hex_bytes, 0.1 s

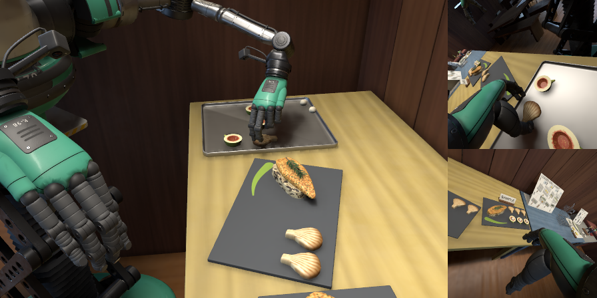R -170 277 311, 0 100 0, 85 0 -52, 96, tips 15 -12 123, 21 106 124, 4 106 125, -13 107 122, -28 104 102. L 82 462 859, 0 100 0, 43 0 90, 57, tips 15 -11 124, 24 -83 125, 6 -83 125, -10 -41 66, -21 -39 59. Base. Camera 504, -2 51 86, 100 4 0

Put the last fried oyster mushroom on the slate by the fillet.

8008008008008008000008008008008008008008008008008008008008008008008077FB8588008008009C58007C080080084D800800840800800800800800800800800800800
